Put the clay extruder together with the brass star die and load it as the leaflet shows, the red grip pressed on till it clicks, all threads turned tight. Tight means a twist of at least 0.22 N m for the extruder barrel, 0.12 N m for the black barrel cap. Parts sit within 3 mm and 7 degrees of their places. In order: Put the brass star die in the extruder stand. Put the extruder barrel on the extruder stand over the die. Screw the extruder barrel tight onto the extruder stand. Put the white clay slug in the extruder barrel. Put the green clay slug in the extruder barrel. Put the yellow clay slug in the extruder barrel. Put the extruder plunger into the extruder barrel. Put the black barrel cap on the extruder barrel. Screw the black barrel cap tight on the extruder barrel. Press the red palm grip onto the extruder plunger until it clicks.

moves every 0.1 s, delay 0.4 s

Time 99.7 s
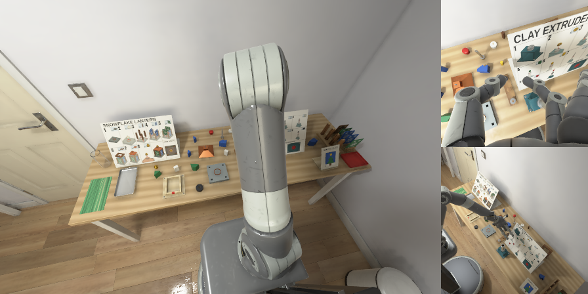C550 R540661419511583555598499483034t500471676i530625657m500527678r470625657e516533313

R453497526502489501500
R457499529502490501500
R464505534502490501500
R471512536501490501500
R489522537500491501500
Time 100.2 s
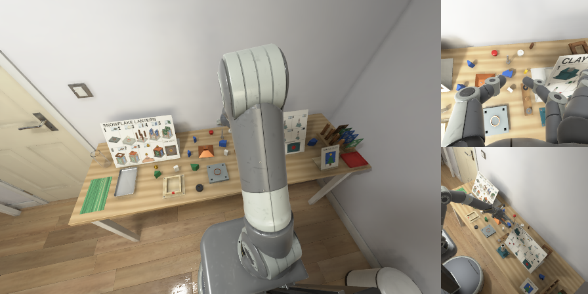C550 R513657428497579561600499506034t500471676i530625657m500527678r470625657e514534315

R505530535500493500500
R518536531500495500500
R522540527499496501500
R522543523499497501500
R519543518500498500500
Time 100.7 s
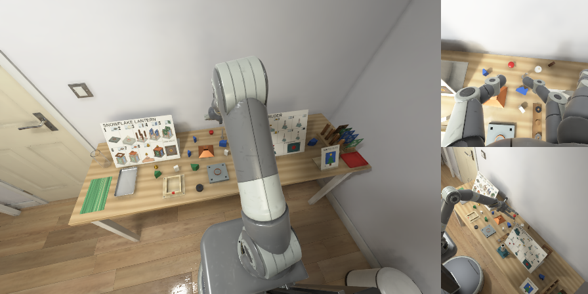C550 R495662446485579560597500524033t500471676i530625657m500527678r470625657e513545330

R512537510500499500500
R506527503
R503514500
R502505500
hold
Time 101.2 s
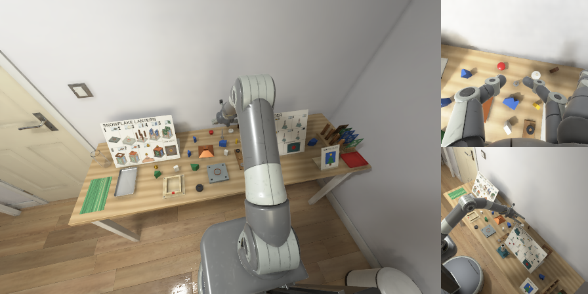C550 R504684460481580557595499532033t500471676i530625657m500527678r470625657e525562348

hold
R500511500
R501523500
R500531501
R500531501
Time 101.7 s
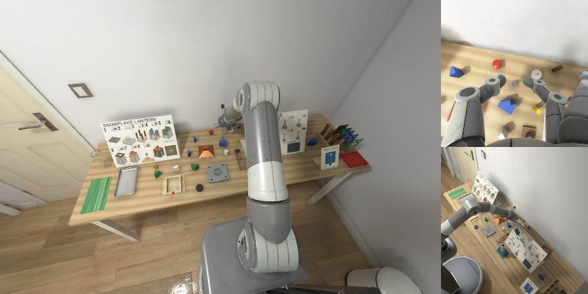C550 R506692461481580557595500532033t500471676i530625657m500527678r470625657e530567352

R500529499
R501525500
R501520501
R499515500
R500508499
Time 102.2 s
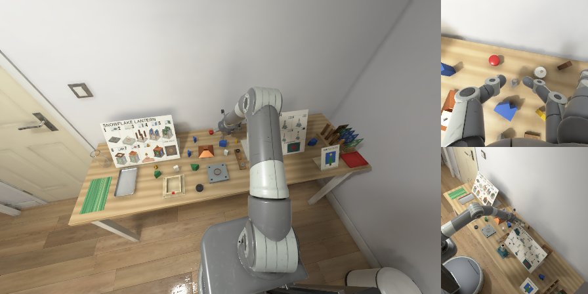C550 R506704461481580557595500532033t500471676i530625657m500527678r470625657e535576357

hold
R500500500
hold
Rt500504500m500496500
Rt500505500m500495500
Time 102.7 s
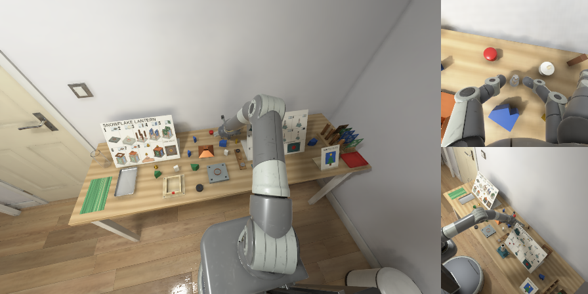C550 R506714461481580557595500532033t500471676i530625657m500527678r470625657e541584360

Rt500505500m500495500
Rt500505500m500495500
Rt500505500m500495500
Rt500505500m500495500
Rt500505500m500495500
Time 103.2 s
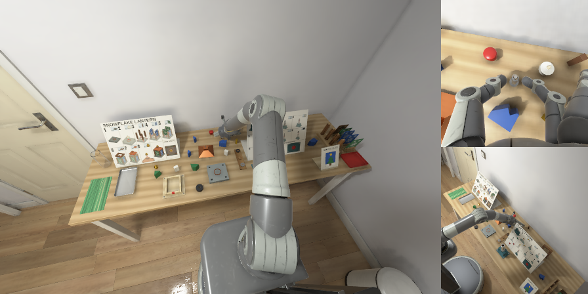C550 R506714461481580557595500532028t500473676i530625657m500525678r470625657e541584360

Rt500505500m500495500
Rt500505500m500495500
Rt500505500m500494500
Rt500501500m500497499
Rt500503498i500497503m500493496r500497503
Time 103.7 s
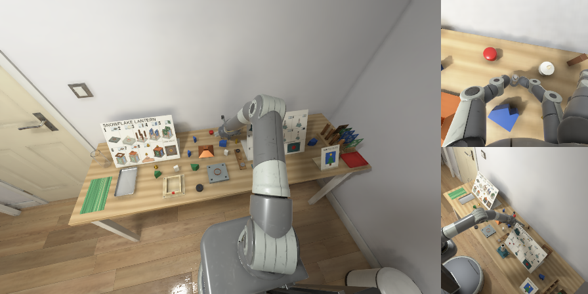C550 R506714461481580557595500532016t500479676i530625657m500518678r470625657e541584360

Rt500506497i500493506m500489495r500493506
Rt500507497i500493506m500488495r500493506
Rt500508497i500492506r500492506
Ri500492506r500492506
Ri500492506r500492506
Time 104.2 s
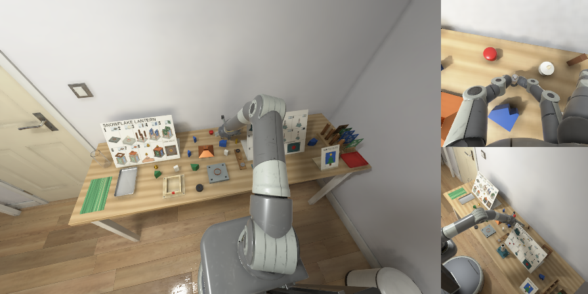C550 R506714461481580557595500532009t500483676i530624657m500514678r470624657e541584360

Ri500492505r500492505
Ri500492505r500492505
R500497500i500492505r500492505
R500487500500501500500i500492505r500492505
R499474499500502500500r500492504
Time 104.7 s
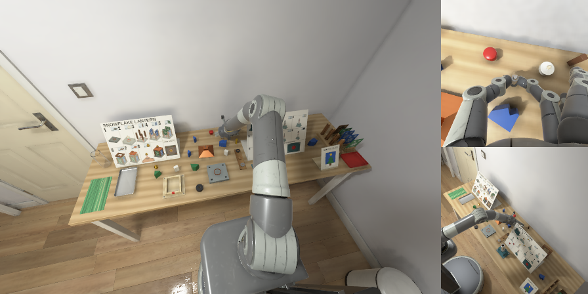C550 R506714461481580557595500532007t500483676i530611668m500514678r470611667e541584360

R498460496500504500500
R496452493500506500500
R493449490500507500500r500497501
R490451484500507499500
R486455477499508499500
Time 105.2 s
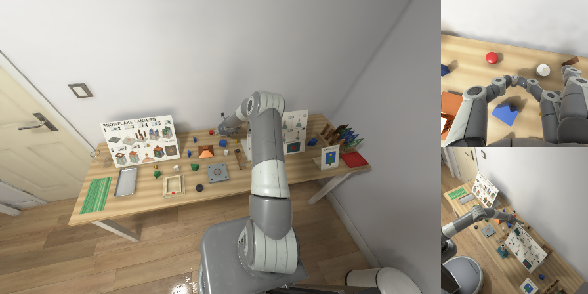C550 R506706461482580557596500530007t500483676i530600674m500514678r470599675e538579358

R484459471499509500500e451467461
R487466467500510500500
R496473463500511499500
R506481459500512499500
R517487456499514499500
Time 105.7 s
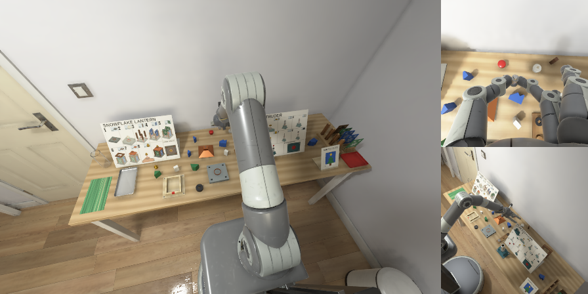C550 R501680453490580559599500516007t500483676i530600675m500514678r470595676e516558343

R529494457499516499500
R534499460500516500500
R537501462500516500500
R540501464499516499500
R540499466499516499500
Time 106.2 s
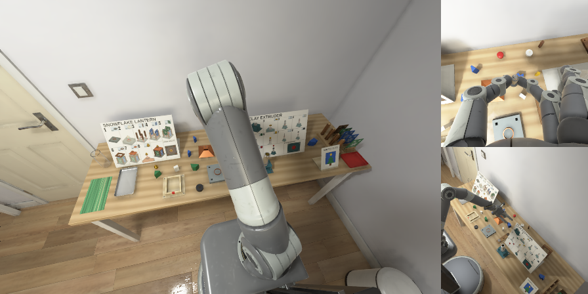C550 R503668431503580560600500494007t500483676i530600675m500514678r470595676e500544322

R541496468499516499500
R545494471500516499500
R547493474500515499500
R548494477499514499500
R549496480499513499500
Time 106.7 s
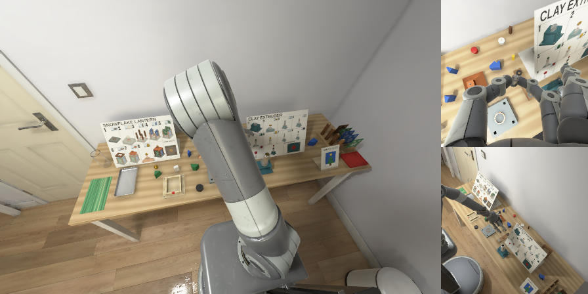C550 R524667411520580557594501465007t500483676i530600675m500514678r470595676e494539309

R551498482500511499500
R552500484500510499500
R548506486500509499500
R538511489500508499500
R525515493500506500500
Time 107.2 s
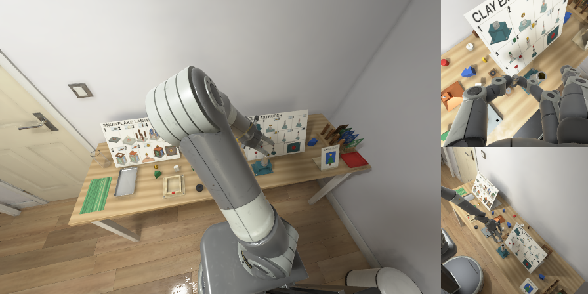C550 R550664398534580549582500442007t500483676i530600675m500514678r470595676e489539304

R511518497499503500500
R503513499
R499506500
hold
hold
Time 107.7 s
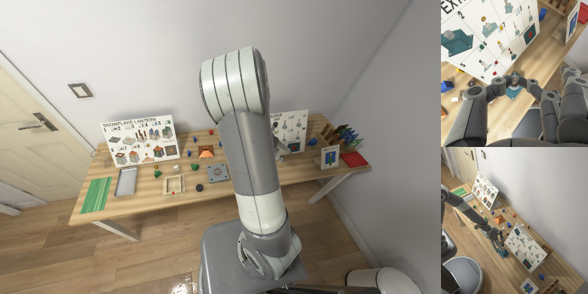C550 R570669392541580544573500432007t500483676i530600675m500514678r470595676e508535312

hold
R499501499502500498500
R499502497504500496500
R498503496506501493500
R496503496508501492500
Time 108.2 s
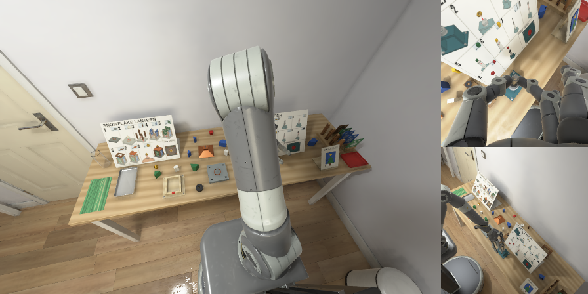C550 R570672392541580543573500431007t500483676i530600675m500514678r470595676e511535315

R495504497507500493500
R497503498505499495500
R499503498503500497500
R499502498
hold
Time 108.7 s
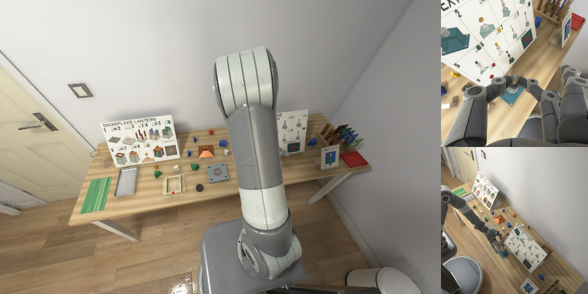C550 R569673391549572549572499431007t500483676i530600675m500514678r470595676e513536317

R499500498
R499500499499500501500
R500499500498500502500
R502499502496500504500
R504500504493500506500
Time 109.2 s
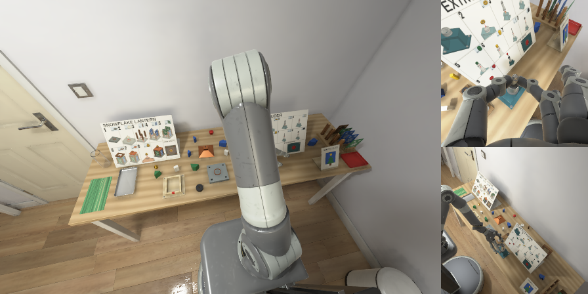C550 R568674390552567553572499431007t500483676i530600675m500514678r470595676e511538320

R505501504492500507500
R504502504493500507500
R503502504495500506500
R502503502496500504500
R501505500
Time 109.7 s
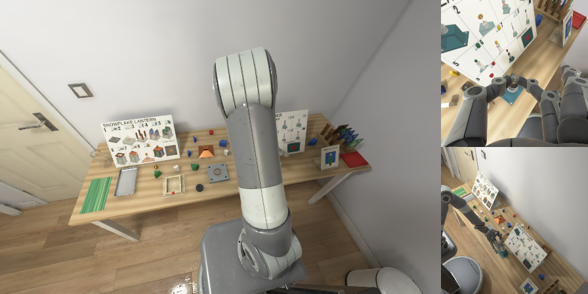C550 R569675391547574547572498431007t500483676i530600675m500514678r470595676e512536318

R500505501
R500505501
R500505500
R499505499
R500504499
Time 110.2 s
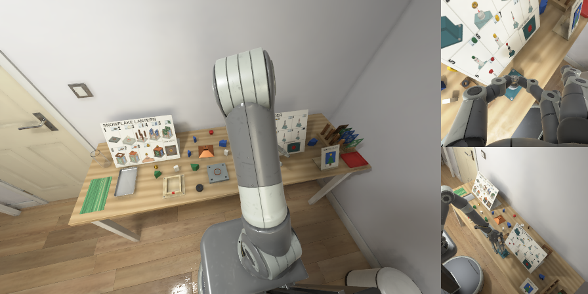C550 R570677392542581542572499431007t500483676i530600675m500514678r470595676e513537319

R500503500
hold
hold
Rm500490496
Rt500504499m500495499
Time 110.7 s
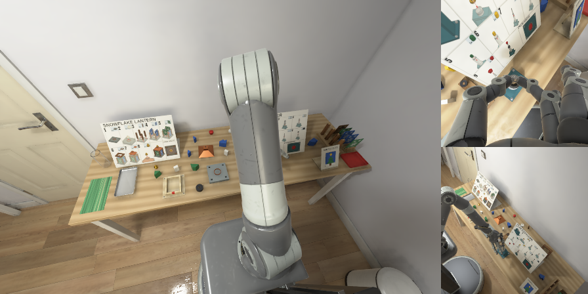C550 R570680392542581542572499431007t500483676i530600675m500514678r470595676e515538321

Rt500499500m500501500
Rt500498500m500501500
Rt500497500m500502500
Rt500496500m500503500
Rt500491500i500508495m500509500r500510495
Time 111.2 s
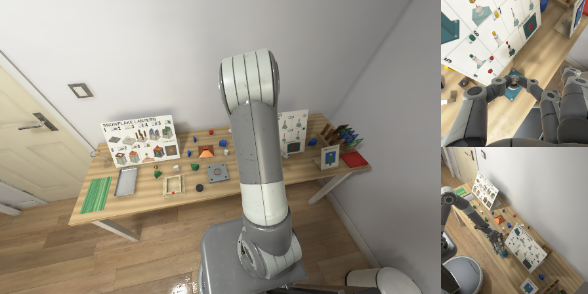C550 R570680392542581542572499431008t500483676i530600675m500514678r470595676e515538322

Ri500514491m500509500r500519489
Ri500519487r500520488
Ri500515489r500518488
Ri500511491r500511492
Ri500507494r500508494
hold
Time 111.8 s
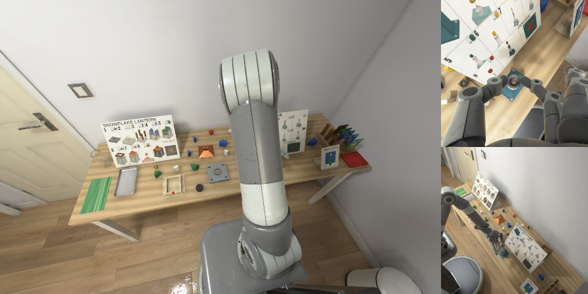C550 R570680392542581542572499431026t500474676i530609669m500523678r470608669e515538322

Rr500503497
hold
Ri500501499
R500492500t500491500m500509500
R501479500t500485500m500515500
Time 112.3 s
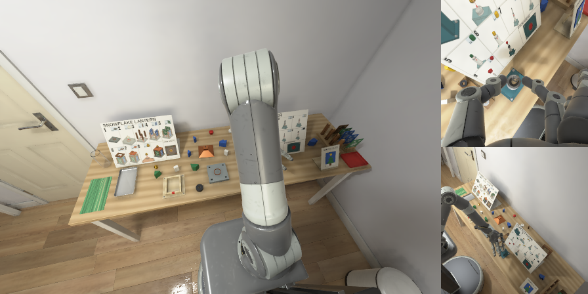C550 R570680392542581542572499431029t500473676i530623658m500525678r470624658e515538322

R500473499500499500500t500486500
R498475498
R498479498500499500500
R492481495500498500500
R484485488500498500500
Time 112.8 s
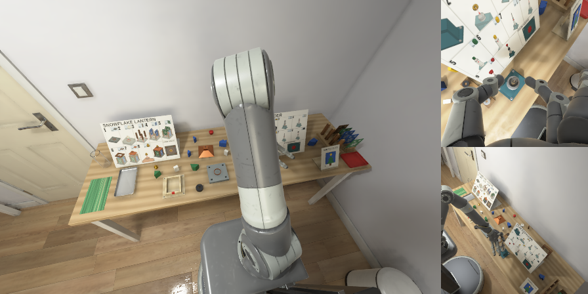C550 R570674392541581542572499431048t500464676i530624657m500535679r470624657e512537318

R478488482499498500500e467503472
R470493482499497500500e467505470
R459501483499496500500e466508470
R452509487499495500500e466511474
R449514492499495500500e469514479
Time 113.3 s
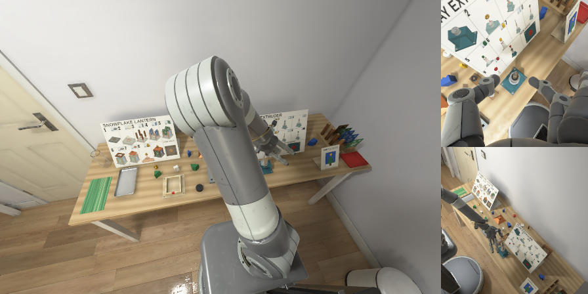C550 R564663388539581544575500434059t500458676i530624657m500540679r470625657e496536306

R449516496499495501500e473515482
R450518498499494501500e476515485
R450518497499493501500e481512487
R450519495499492501500e487508488
R451520492499491501500e495503490
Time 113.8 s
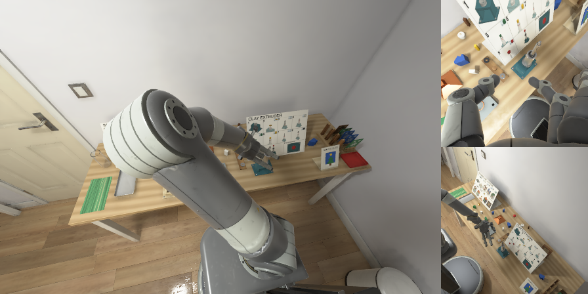C550 R540666381535582545580499440059t500458676i530625657m500540679r470625657e479540291

R452520489499489501500e503497494
R453520486499488501500
R455521482499488501500
R456520479500489501500
R457520478500490502500
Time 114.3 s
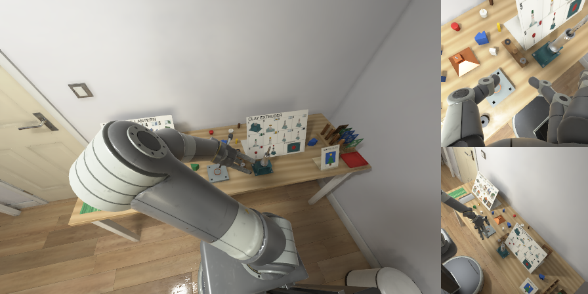C550 R516676379529583548587499451059t500458676i530625657m500540679r470625657e468547283

R456521476499491501500
R457522475499493501500
R461526475500495501500
R468531479500496501500
R478531486499497500500
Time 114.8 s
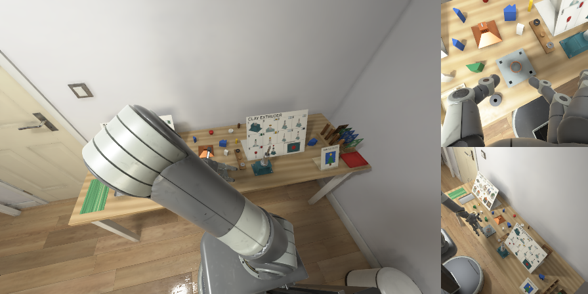C550 R488689368516583553596500471059t500458676i530625657m500540679r470625657e474543286

R489527493499497500500
R497518497
R500507500
R500501500
hold
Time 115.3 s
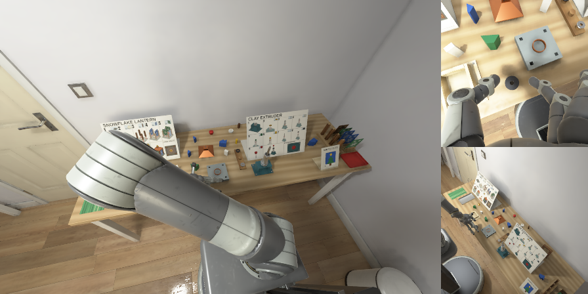C550 R471705357512584554598499479059t500458676i530625657m500540679r470625657e463553285

hold
R500506500
R499517499
R499524499
R499524500
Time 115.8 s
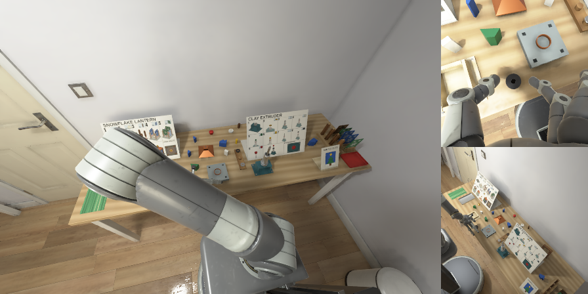C550 R470708357511584553598499480059t500458676i530625657m500540679r470625657e461556289

R500520500
R500516500500500501500
R500510500
R500504499
hold
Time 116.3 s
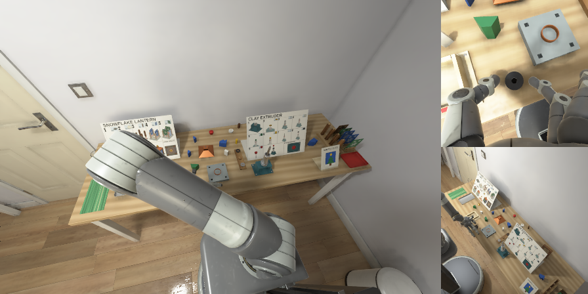C550 R470718357512584553598499480059t500458676i530625657m500540679r470625657e457563295

hold
Rt500501500m500498500
Rt500505500m500494500
hold
Rt500505500m500494500
